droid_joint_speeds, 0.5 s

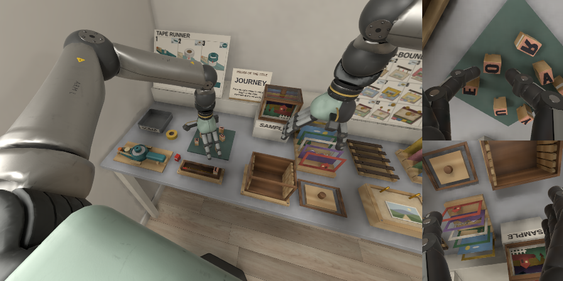R joints 121 20 -108 90 -84 29 67, 550 -104 259, 0 0 -100, 0 100 0, 126, tips 0 -75 145, 23 74 147, 0 74 147, -23 74 147. L joints 106 36 -123 90 -66 14 8, 571 256 57, -2 -1 -100, 70 71 -3, 31, tips 0 25 145, 23 -101 131, 0 -23 147, -23 -100 131. Torso joints 691. Base. Camera 128 33 616, 61 27 -75, 41 -91 0

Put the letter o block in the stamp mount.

[0.00, 0.00, 0.00, 0.00, 0.00, 0.00, 0.00, 0.00, 0.000, 0.000, 0.000, 0.000, 0.000, 0.000, 0.000, 0.000, 0.000, 0.000, 0.000, 0.000, -0.06, -0.01, -0.01, -0.03, 0.04, -0.04, -0.01, 0.82, 0.000, -0.009, -0.001, 0.000, 0.000, 0.000, 0.000, 0.011, -0.001, 0.000, 0.001, 0.001, 0.000, 0.000, 0.000, 0.000]
